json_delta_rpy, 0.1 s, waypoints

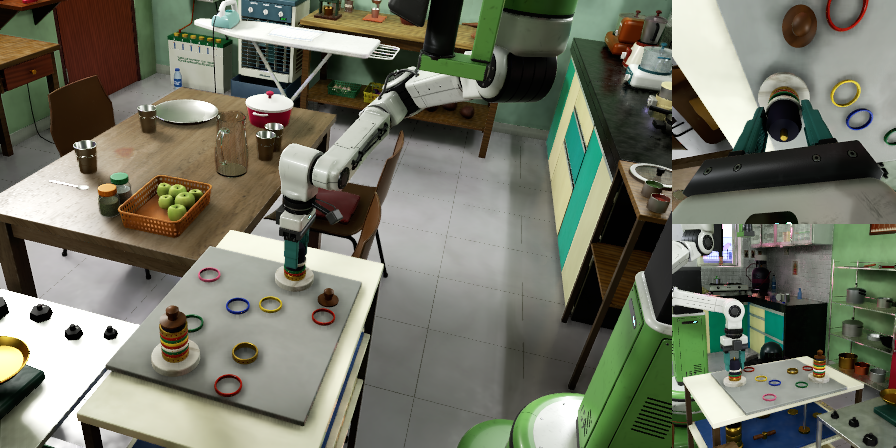R 687 25 80, 0 0 -100, 1 100 0, 48. Base. Camera 335 1036 817, 22 -83 -52, -95 -30 8

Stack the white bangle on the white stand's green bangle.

{"arm": {"position": {"x": 0.5, "y": 0.1, "z": -7.9}, "rotation": {"roll": 0.1, "pitch": -0.1, "yaw": 0.1}, "grip": 0.48}, "base": {"forward": 0.4, "left": 0.2, "turn_left": 0.0}}
